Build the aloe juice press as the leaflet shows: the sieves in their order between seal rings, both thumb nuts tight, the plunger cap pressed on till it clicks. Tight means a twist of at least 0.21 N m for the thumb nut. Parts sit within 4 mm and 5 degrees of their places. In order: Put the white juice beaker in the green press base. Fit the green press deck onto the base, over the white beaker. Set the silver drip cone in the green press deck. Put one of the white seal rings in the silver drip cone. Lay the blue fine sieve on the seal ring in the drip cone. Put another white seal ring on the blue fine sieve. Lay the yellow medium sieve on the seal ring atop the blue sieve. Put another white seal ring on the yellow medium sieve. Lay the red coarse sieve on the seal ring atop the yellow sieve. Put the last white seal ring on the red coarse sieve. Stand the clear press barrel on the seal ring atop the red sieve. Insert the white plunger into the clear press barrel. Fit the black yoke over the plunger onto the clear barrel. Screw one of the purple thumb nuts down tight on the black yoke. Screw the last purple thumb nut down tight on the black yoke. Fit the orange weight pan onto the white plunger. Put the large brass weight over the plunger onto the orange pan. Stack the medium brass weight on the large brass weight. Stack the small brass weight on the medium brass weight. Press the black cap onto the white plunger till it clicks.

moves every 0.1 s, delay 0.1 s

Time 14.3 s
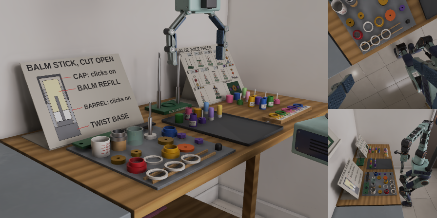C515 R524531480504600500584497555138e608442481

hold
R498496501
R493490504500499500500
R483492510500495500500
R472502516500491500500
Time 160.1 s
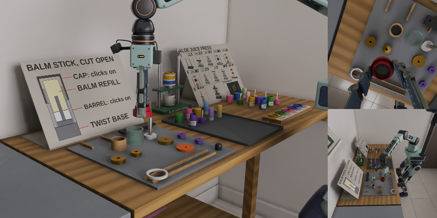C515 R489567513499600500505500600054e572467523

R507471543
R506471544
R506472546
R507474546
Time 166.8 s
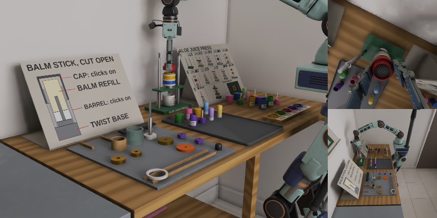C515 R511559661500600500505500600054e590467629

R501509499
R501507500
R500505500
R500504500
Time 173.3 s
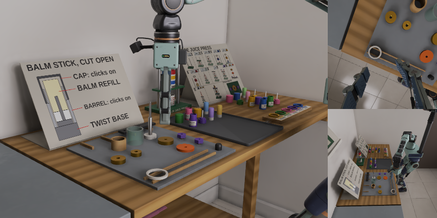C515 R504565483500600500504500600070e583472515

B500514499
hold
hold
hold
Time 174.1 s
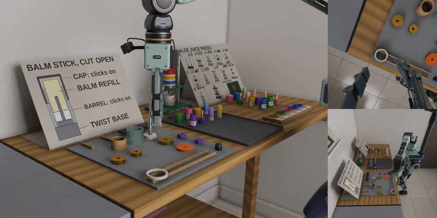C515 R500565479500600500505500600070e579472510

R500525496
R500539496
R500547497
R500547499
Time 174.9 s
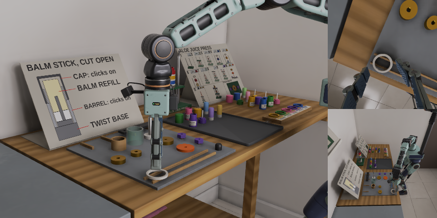C515 R500594477500600500504500600070e574486507

hold
hold
R500507501
R500515501
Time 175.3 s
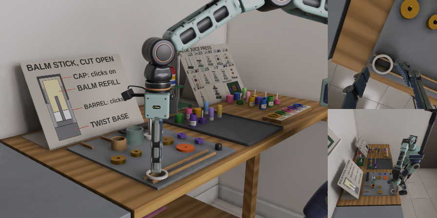C515 R500595477500600500504500600070e574488507

R500516501
R500511500
hold
R500502500
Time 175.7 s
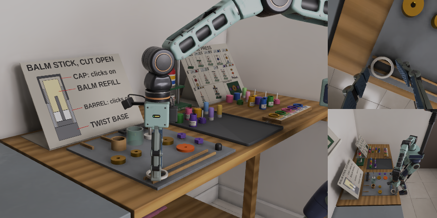C515 R500601477500600500504500600070e573491507

R500501500500500500478
hold
hold
hold
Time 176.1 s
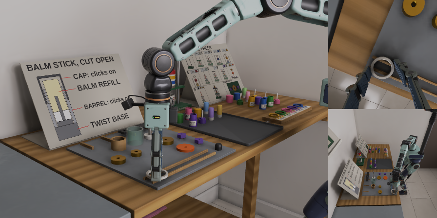C515 R500601477500600500504500600056e573492507

hold
hold
R500498500500500500492
R500492500
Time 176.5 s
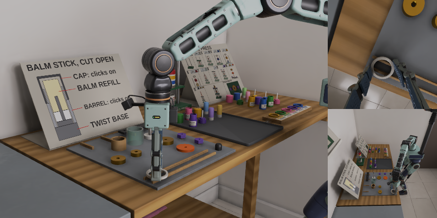C515 R500601477500600500504500600055e573492507

R500485500
R500479500
R500478500
R501483500
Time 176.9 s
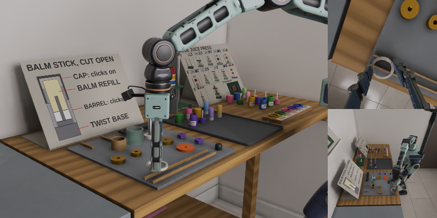C515 R500594477500600500504500600055e574487507

R501489500
R500495500
hold
hold
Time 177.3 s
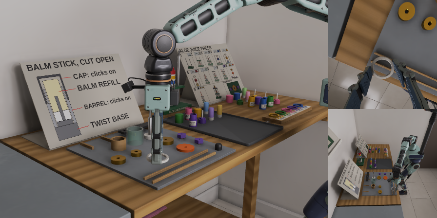C515 R500590477500600500504500600055e575484508

hold
R500490505
R501479512
R502470523
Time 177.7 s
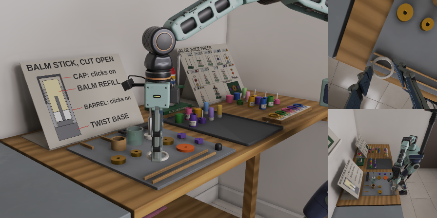C515 R500587479500600500504500600055e575483508

R503468533
R503469539
R503470542
R503472543500500499500
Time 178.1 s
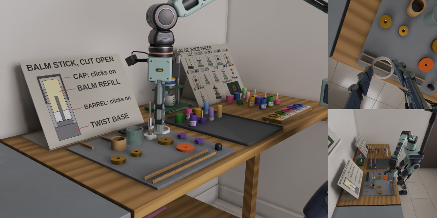C515 R501573494499600500504501600055e579470517

R503473545
R503475545
R503475545
R503476545500500499500
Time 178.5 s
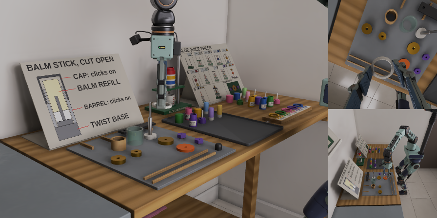C515 R503561513500600499504501600055e583460528

R503477546
R503478546
R503478546
R502478547
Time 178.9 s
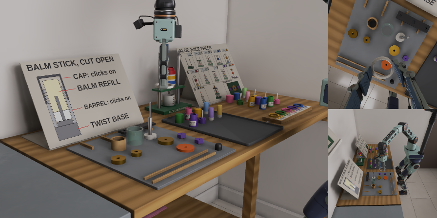C515 R504551534501600499505501600055e587454537

R503479547
R503480547500500499500
R503481547
R503482549
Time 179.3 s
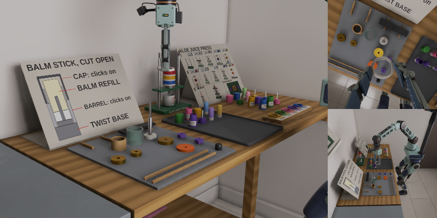C515 R506542554501600498504502600055e590452546

R503482549500500500500
R503483548
R503485548
R503487549
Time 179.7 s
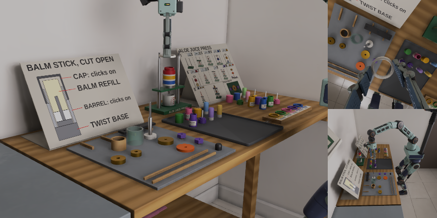C515 R507534576501600498504502600055e591454555

R503490549500500500500
R503496545
R503502537
R502506524500501500500
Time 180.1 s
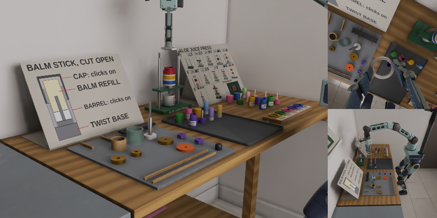C515 R509531597501600497504503600055e590461565

R500509512
hold
R500502501
hold
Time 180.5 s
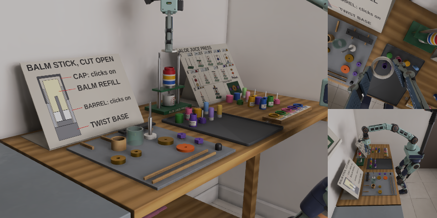C515 R509533602501600497505503600055e589465568

hold
B500499500
B500495500
B499487501
B499479501
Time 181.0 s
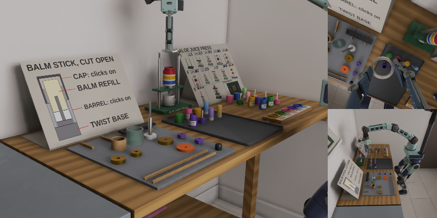C515 R509533602501600497505503600055e589464569

B498475501
B498474501
B499478501
B500485501
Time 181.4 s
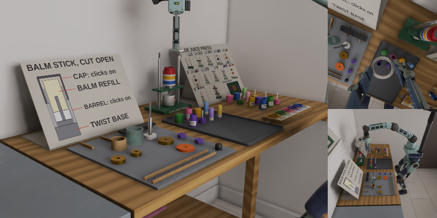C515 R517533609501600497505503600055e597464576

B500494500
B504496500
B512491500
B522483500
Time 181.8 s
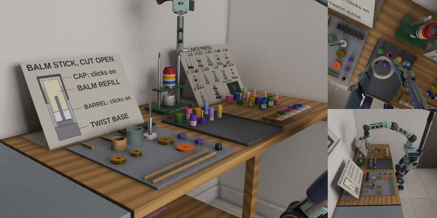C515 R519533612501600497505503600055e599464579

B529477500
B534472501
B538469501
B541467501
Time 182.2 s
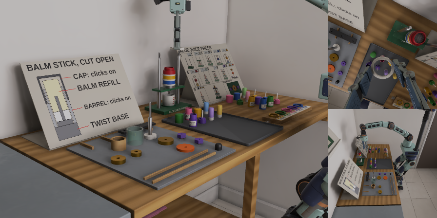C515 R517533627501600497505503600055e597464594

B540467500
B537469500
R500500499 B533473500
B526479501
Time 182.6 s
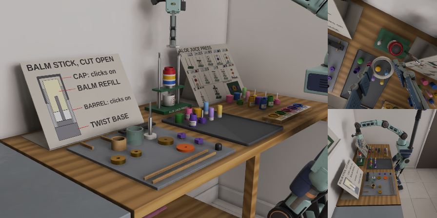C515 R513533649501600497505503600055e593465616

B519485501
B510492500
hold
hold
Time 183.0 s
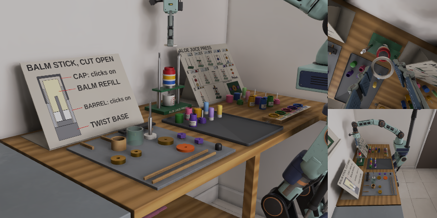C515 R511533660501600497505503600055e591465628

hold
hold
hold
R499509501
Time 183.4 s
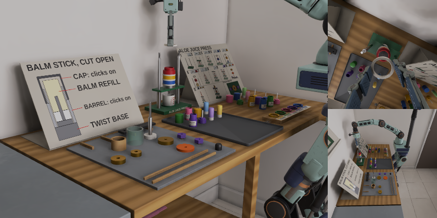C515 R511533660501600497505503600055e592464627

R498518501
R497529502
R497534502
R498534501
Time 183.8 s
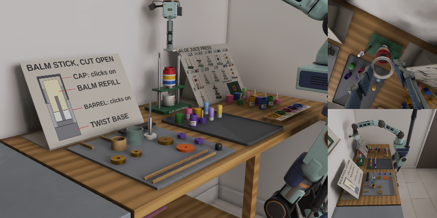C515 R511541660501600497505503600055e591467628

R499528501
R500520500
R500513500
R500505500
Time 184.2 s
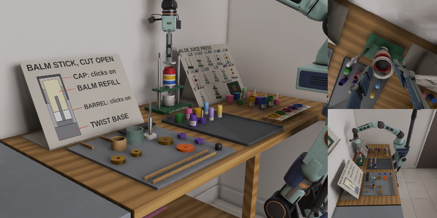C515 R510553661501600497504503600055e590469629

hold
hold
R500500500
hold
R500502500
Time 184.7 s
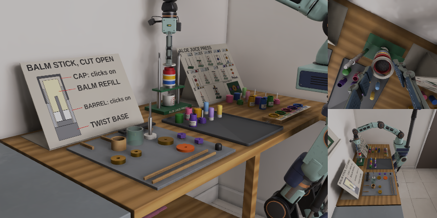C515 R510555661501600497505503600055e590469629

R500507499
R501510499
R500509500
R500508500
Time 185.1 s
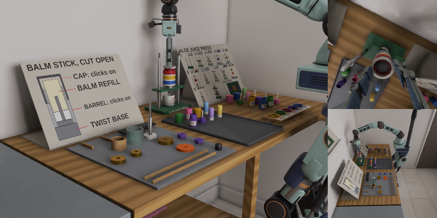C515 R511558660501600497504503600055e589470629

R500508500
R500505500
hold
hold
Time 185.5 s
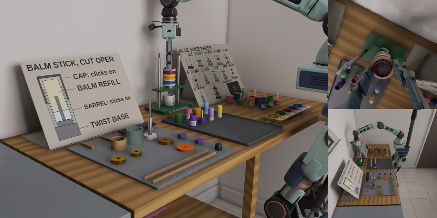C515 R510560660501600497505503600055e589471630

R500501500500500500515
R500501500500500500510
hold
hold
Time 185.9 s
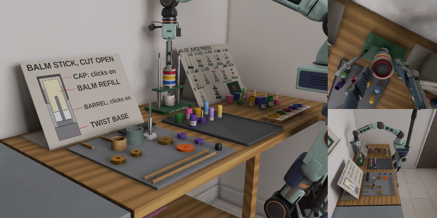C515 R511561660501600497505503600065e589471630

R500494500
R500483500
R500470500
R500459499
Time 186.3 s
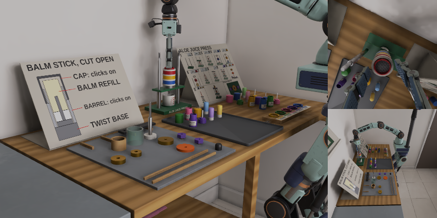C515 R511555661501600497505503600065e589470629

R498453495
R496452488
R492459478
R489471467501500500500
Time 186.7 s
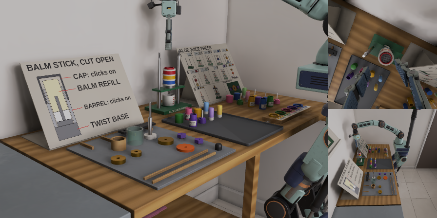C515 R509535657501600497505503600065e590466627

R485484459501500500503
R484498454
R483512455
R484521457
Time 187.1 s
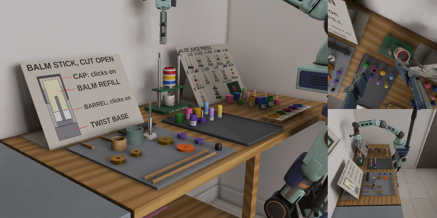C515 R502530639501600498505501600068e587465618

R486527461501500500500
R487533465
R489537470
R490542474
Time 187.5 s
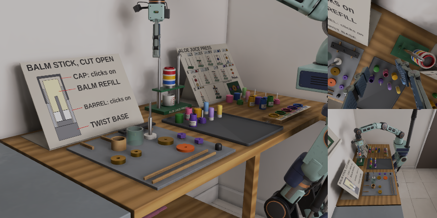C515 R496543622501600500505500600068e583468610

R492542481500499501500
R496540488
R498531494
R499520498
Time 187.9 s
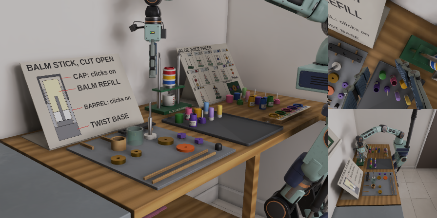C515 R494561615501600500504500600068e580474606

R500511500
hold
hold
hold
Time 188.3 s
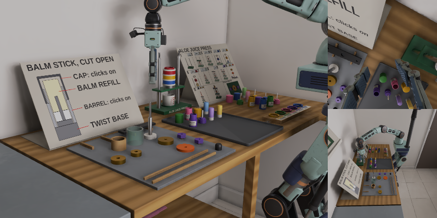C515 R494565615501600500504500600068e579475606

hold
B498502500
B492507500
B483514499
B475520499
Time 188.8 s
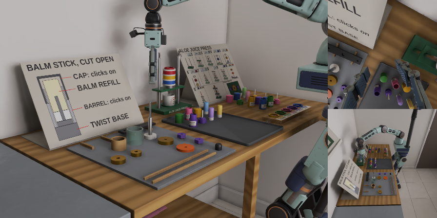C515 R494565613500600500504500600068e579475605

R500500499 B469526499
B464530499
B461533499
B461533499
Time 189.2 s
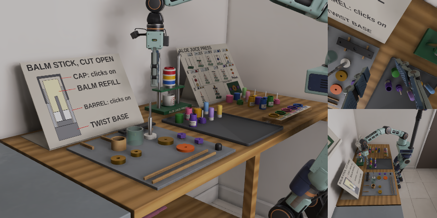C515 R496565597500600500504500600068e582475588

B463531499
B466528499
B470524499
B477519499
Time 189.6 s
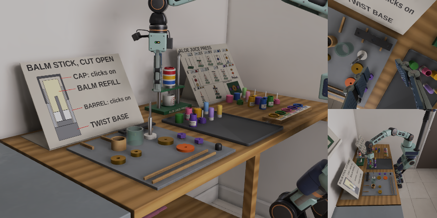C515 R499565576500600500504500600068e585475567

B485513499
B493506500
B499504500
B501508500
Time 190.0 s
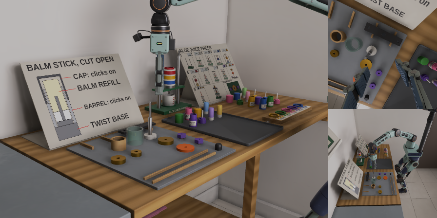C515 R501565566500600500504500600068e586475557

B501516500
B500522500
B499528500
B499531499
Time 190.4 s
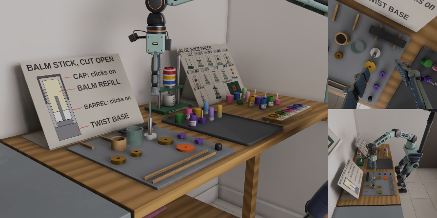C515 R497565562500600500504500600068e582475553

B500533499
B500532500
B500530500
B500526500
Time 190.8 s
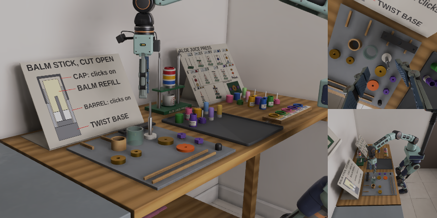C515 R487565552500600500505500600068e572475543

B500521500
B500514500
B500507500
hold
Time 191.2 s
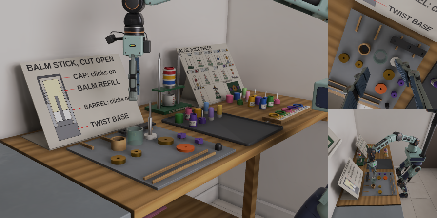C515 R480565545501600500505500600068e566475536

hold
hold
hold
R500501500
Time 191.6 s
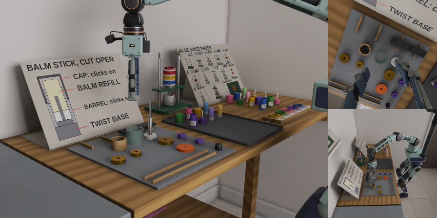C515 R480565545500600500505500600068e565475536

R501508499
R501518497
R501528496
R501533496
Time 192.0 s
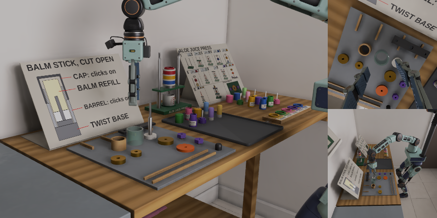C515 R481571544501600500505500600068e565476536

R501532497
R500527499
R500519500
R500513500500500501500
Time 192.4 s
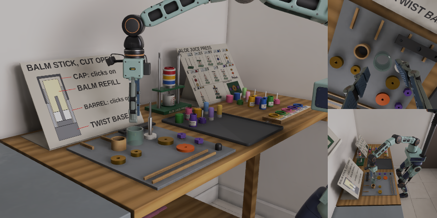C515 R481584543501600500505500600068e563482535

hold
R500501500
hold
hold
R500508500
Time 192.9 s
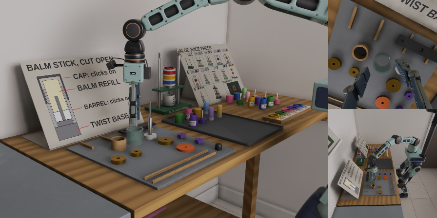C515 R481586543500600500505500600068e563483536

R500517500
R500523500
R500522500
R501518500
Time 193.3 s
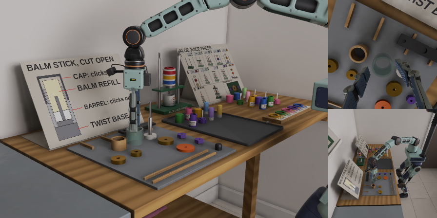C515 R481592543500600500505500600068e561487536

R500512500
hold
R500501500
R500500501500500500479
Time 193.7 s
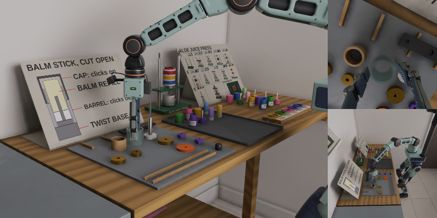C515 R481598543500600500505500600068e561490536

hold
R500500500
hold
hold
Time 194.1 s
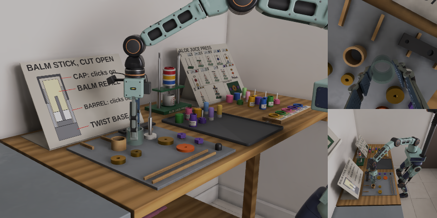C515 R481598543500600500505500600054e561490536

hold
R500498500
R500492500
R500485500
